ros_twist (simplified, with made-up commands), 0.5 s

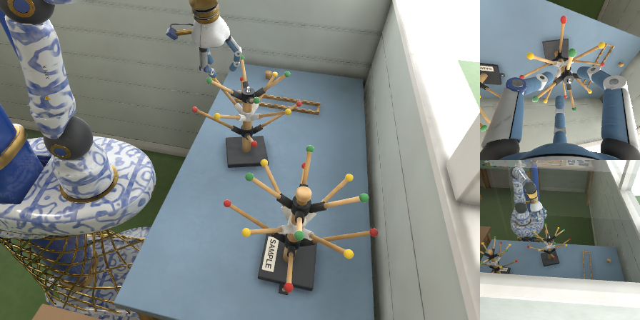R 421 181 370, 9 21 -97, 41 88 23, 50, tips 0 -21 147, 34 20 147, -34 20 147. Base. Camera 531 -600 819, -4 70 -71, 100 7 1

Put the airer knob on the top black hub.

twist: {linear: {x: -0.001, y: -0.001, z: 0.000}, angular: {x: 0.00, y: 0.00, z: 0.00}}
gripper: {position: 0.050}
thumb: {thumb_x: 0.000, thumb_y: 0.000, thumb_z: 0.000}
index: {index_x: 0.000, index_y: 0.000, index_z: 0.000}
middle: {middle_x: 0.000, middle_y: 0.000, middle_z: 0.000}
cmd_vel: {linear: {x: 0.004, y: 0.031}, angular: {z: 0.000}}
